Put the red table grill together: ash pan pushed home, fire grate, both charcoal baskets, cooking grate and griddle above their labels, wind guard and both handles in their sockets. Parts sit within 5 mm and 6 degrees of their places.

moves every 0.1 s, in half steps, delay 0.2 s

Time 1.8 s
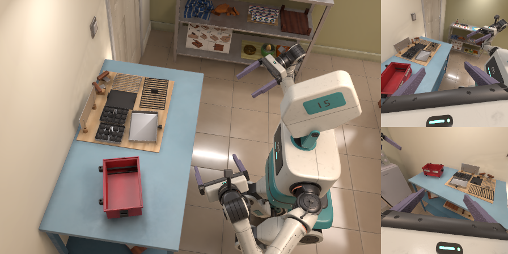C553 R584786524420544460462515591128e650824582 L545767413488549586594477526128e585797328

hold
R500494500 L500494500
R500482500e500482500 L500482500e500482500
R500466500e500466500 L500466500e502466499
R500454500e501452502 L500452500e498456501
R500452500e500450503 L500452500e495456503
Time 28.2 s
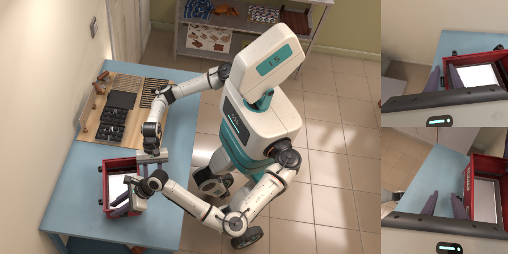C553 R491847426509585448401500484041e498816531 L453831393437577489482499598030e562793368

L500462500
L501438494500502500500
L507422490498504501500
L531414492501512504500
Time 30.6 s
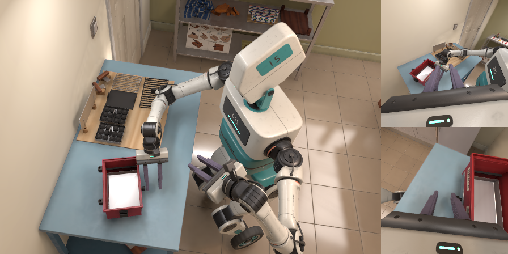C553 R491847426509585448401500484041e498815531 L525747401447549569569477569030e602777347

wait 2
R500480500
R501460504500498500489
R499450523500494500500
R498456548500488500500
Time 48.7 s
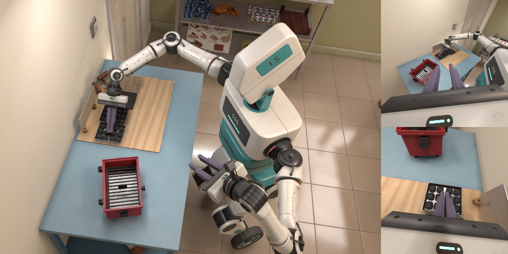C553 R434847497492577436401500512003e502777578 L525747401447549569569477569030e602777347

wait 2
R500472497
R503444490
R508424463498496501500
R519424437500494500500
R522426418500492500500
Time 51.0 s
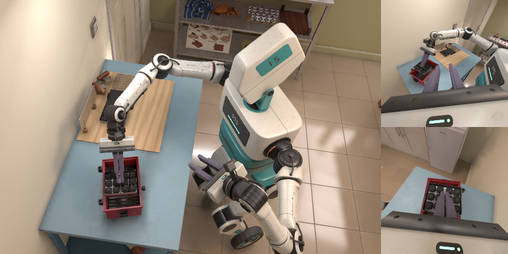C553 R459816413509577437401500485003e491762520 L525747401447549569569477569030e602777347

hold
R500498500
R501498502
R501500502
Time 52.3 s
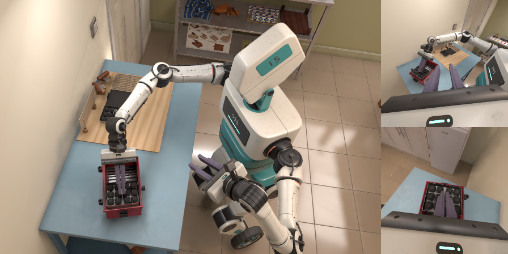C553 R461823407510577438401500484003e492766514 L525747401447549569569477569030e602777347

hold
hold
R501510502
R501522502
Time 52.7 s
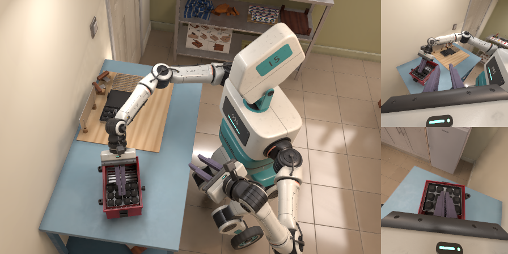C553 R461824407511578438401500484003e492767514 L525747401447549569569477569030e602777347

R498534501
R498536501
R501530502
R501518502
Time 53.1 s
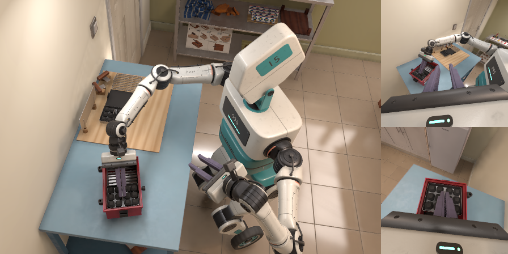C553 R461829408510578438401500484003e491769514 L525747401447549569569477569030e602777347

R500506500
hold
hold
R500500500500500500521
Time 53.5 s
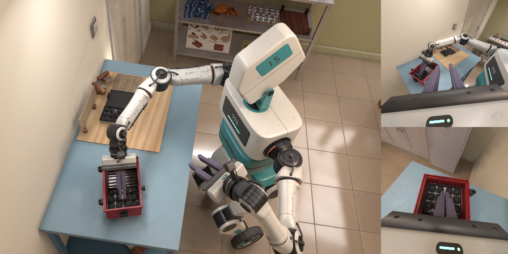C553 R461834408510577437401500484003e491772514 L525747401447549569569477569030e602777347

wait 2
R501500502
hold
R500502500
hold
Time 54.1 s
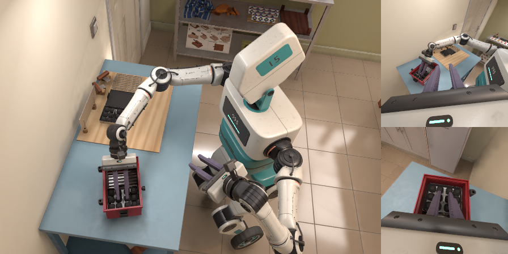C553 R461834407510577437401500484024e491772515 L525747401447549569569477569030e602777347

hold
hold
R500478500
R501456504500500500506
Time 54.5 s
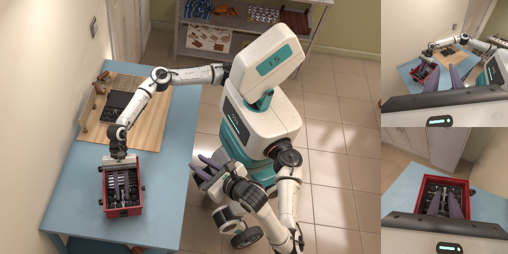C553 R461834407510577437401500484024e491772514 L525747401447549569569477569030e602777347

R496446525500502500500
R488452553500504500500e495464555
R482468584500506500500e492470582
R480484603499506498500e496480601
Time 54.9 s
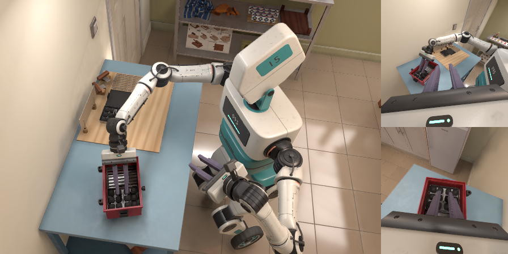C553 R460825411510577437401500485029e491768517 L526747401447549569569477569030e602777347

R479492611499506498500
R479496611502508499500
R477500609502508499500
R477504609500506500500
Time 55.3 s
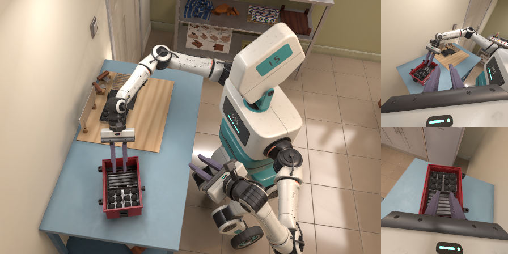C553 R456821433506577436400500490030e490763538 L525747402447549569569477569030e602777347

R477506612500506500500
R479508611502508499500e527504579
R477512609502508499500e529504572
R478516607500506500500
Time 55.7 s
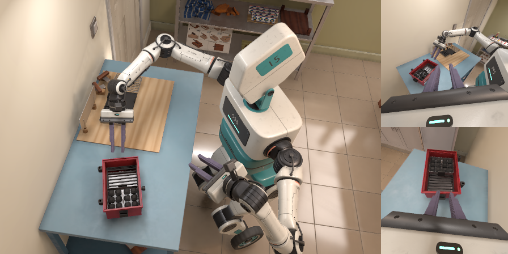C553 R450822457502577436400500496030e494764558 L525747402447549569569477569030e602777347

R477520609500506500500
R477522609502508499500
R477520609502508499500
R477520609500508500500
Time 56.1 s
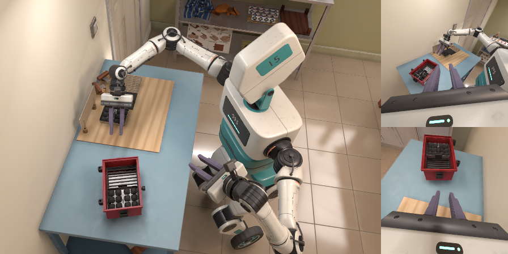C553 R445826481499577436400500502030e500767574 L525747402447549569569477569030e602777347

R477520609500508500500
R477522609500508500500
R479520606502508499500e524508527
R479520598502506499500e522504521
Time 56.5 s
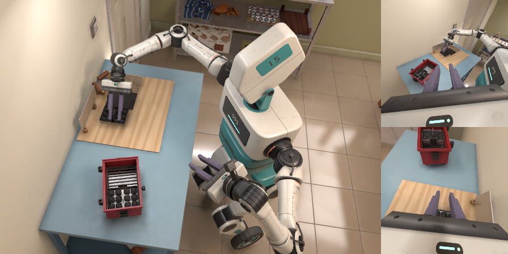C553 R440830505495577436400500508030e508772585 L525747402447549569569477569030e602777347

R483512573500506500500
R491510546
R495504521
R497502507
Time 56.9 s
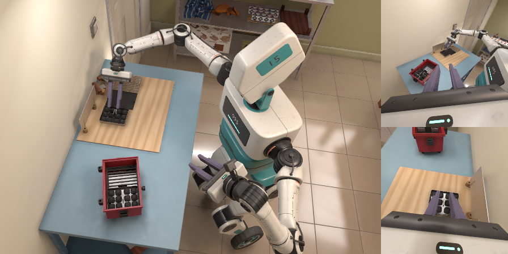C553 R436834524492576436401500513030e513774590 L525747402447549569569477569030e602777347

hold
hold
R500520493
R498540487501500502500
R497552490
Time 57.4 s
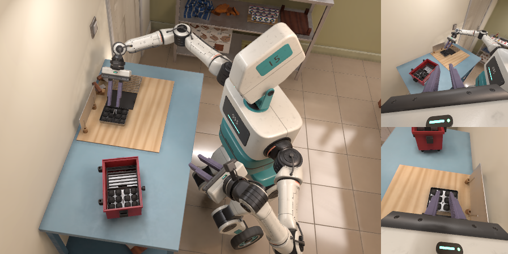C553 R436834526492577436401500513030e513774590 L525747401447549569569477569030e602777347

R499550496
R499540498
R500526500
R500512500
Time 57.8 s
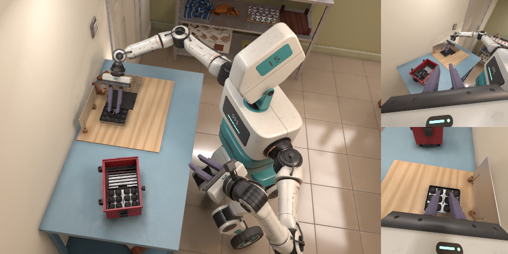C553 R436844523492577437401500513030e511777589 L525747401447549569569477569030e602777347

hold
hold
R500500500500500500470
hold
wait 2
